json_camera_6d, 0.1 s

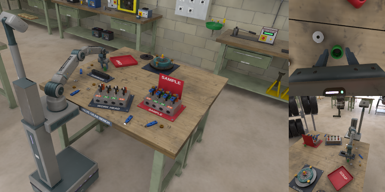R -426 -308 2322, 3 69 73, 93 25 -27, 48. Base. Camera 2050, 6 -83 -55
{"arm": {"position": [-0.426, -0.308, 2.322], "rotation": [0.368, -0.683, 0.631, 0.929, 0.249, -0.273], "gripper": 0.048}, "base": [0.000, 0.000, 0.000]}

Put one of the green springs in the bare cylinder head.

{"arm": {"position": [-0.425, -0.308, 2.322], "rotation": [0.368, -0.683, 0.631, 0.929, 0.248, -0.273], "gripper": 0.022}, "base": [0.000, 0.000, 0.000]}
